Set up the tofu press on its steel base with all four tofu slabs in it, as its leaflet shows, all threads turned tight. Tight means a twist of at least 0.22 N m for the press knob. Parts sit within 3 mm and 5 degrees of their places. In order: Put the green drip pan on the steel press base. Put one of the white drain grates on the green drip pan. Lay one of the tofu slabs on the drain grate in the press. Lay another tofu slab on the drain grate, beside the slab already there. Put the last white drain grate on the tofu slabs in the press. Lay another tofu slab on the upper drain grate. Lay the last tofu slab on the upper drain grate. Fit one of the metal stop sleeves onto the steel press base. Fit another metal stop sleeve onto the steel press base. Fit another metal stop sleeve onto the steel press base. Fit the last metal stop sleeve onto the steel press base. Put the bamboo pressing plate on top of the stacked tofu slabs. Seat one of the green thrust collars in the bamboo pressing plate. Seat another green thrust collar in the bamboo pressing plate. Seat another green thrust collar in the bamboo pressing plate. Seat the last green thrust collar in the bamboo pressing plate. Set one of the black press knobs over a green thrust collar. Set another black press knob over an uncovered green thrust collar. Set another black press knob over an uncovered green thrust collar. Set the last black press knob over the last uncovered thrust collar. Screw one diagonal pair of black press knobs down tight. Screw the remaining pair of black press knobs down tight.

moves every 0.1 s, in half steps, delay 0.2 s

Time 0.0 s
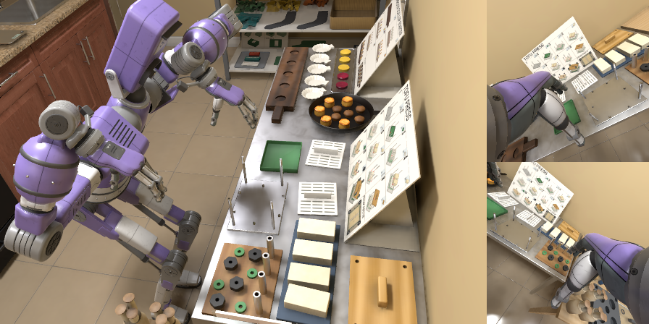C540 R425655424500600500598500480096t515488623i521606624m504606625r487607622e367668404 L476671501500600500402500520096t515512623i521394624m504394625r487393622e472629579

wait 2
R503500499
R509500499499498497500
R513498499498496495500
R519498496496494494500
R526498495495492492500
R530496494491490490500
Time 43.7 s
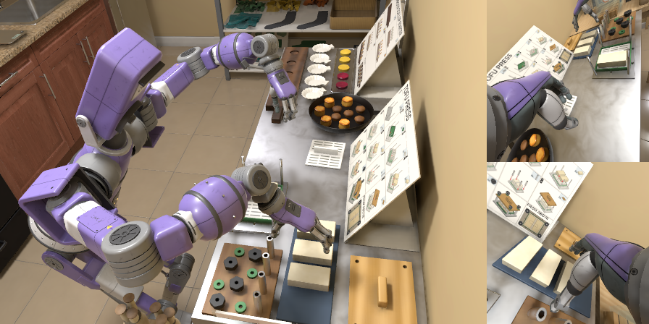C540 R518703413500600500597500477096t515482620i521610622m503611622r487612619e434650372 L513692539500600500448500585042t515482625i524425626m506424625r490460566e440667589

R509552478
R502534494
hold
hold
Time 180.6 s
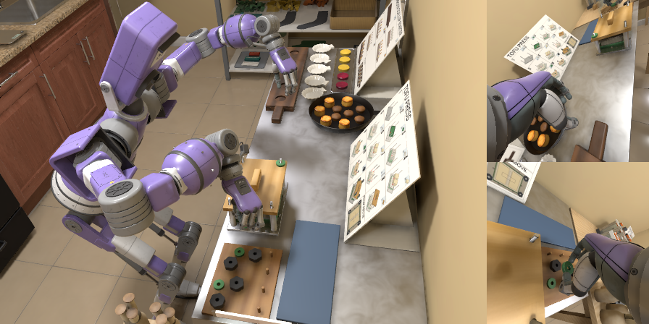C540 R482701437481597482567499426012t517527606i517565608m506544568r490541560e429645406 L517692578500600499447501585042t515482625i523424625m506425626r490460566e443667629

R497482606499490502500e548446575
R495490607499492502500m500500499r500500499e551462578
R494496605502492501500
R494500609502490501500m500500499
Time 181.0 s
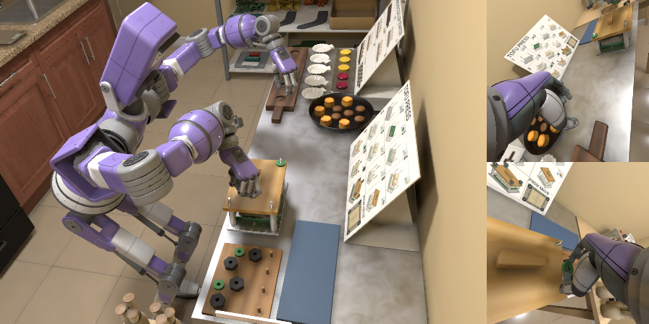C540 R481696459482596481572499430012t517527607i518565607m506545566r490542558e440637420 L517692578500600499447501585042t515482625i523424625m506425626r490460566e443667629

R495502606502490501500e535470591
R496504604500492500500e528468594
R495506597500492500500e526482587
R496514578502492501500e524502565
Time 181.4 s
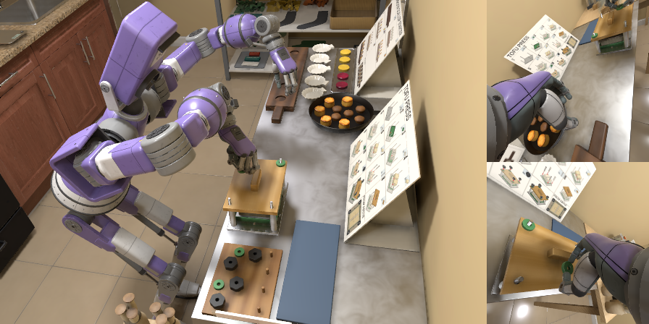C540 R480696481483597480576500435012t517527607i518565607m506545565r490542558e448631439 L517692578500600499447501585042t515482625i523424625m506425626r490460566e443667629

R497518552
R498514527
Rt500502499i500496499
Ri500497499m500500501r500500501
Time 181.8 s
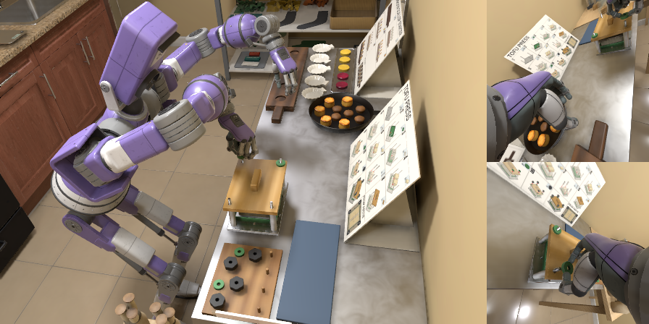C540 R479698495484596479579500438012t517527607i518565607m506545565r490542558e452632450 L517692578500600499447501585042t515482625i523424625m506425626r490460566e443667629

Rm500499502r500499502
hold
Rm500500502
hold
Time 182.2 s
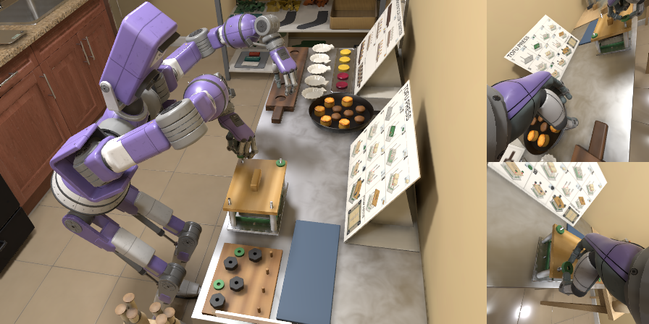C540 R479699496484597480579500438012t517527607i517565608m506544567r490541560e452632450 L517692578500600499447501585042t515482625i523424625m506425626r490460566e443667629

hold
R503504499500498500500
R505508498
R503514497
R501514498498500499500
R500510500
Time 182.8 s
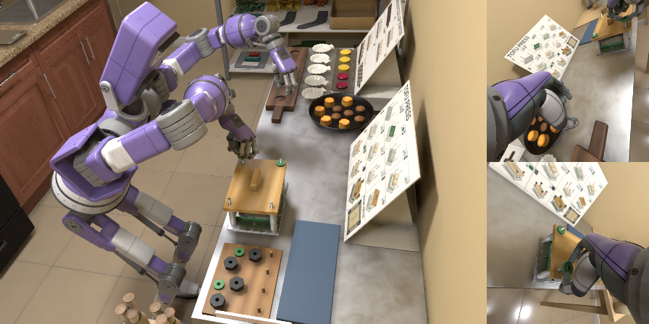C540 R479700495484597480579500439012t517527607i517565608m506544568r490541560e453633449 L517692578500600499447501585042t515482625i523424625m506425626r490460566e443667629

hold
hold
hold
R500510500
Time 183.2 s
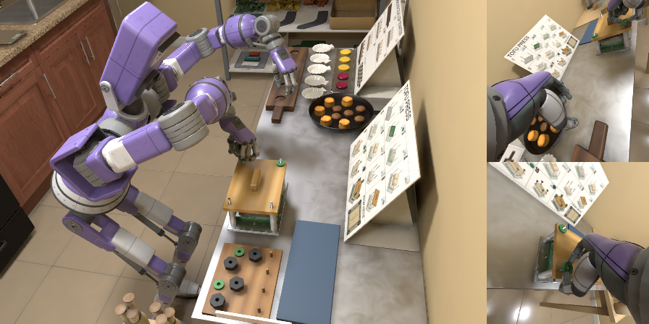C540 R479701495484596479579499439012t517527607i517565608m506544568r490541560e453634450 L517692578500600499447501585042t515482625i523424625m506425626r490460566e443667629

R500518500
R500520500
R501516498
hold
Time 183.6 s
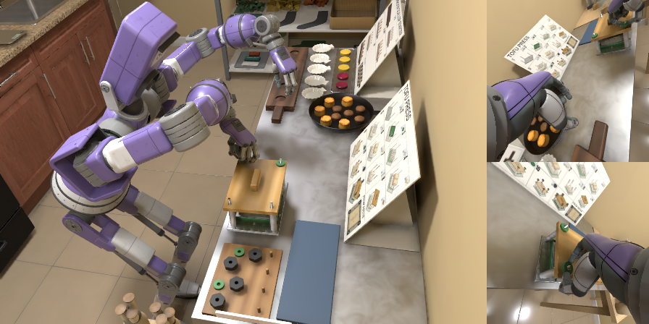C540 R479704495484596479579499439012t517527607i517565608m506544568r490541560e454635450 L517692578500600499447501585042t515482625i523424625m506425626r490460566e443667629

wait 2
Rt500501500i500498500
R500502500500502500500t500501500i500499500
Rt500499500i500501500
R500502500500500500500t500498500i500502500
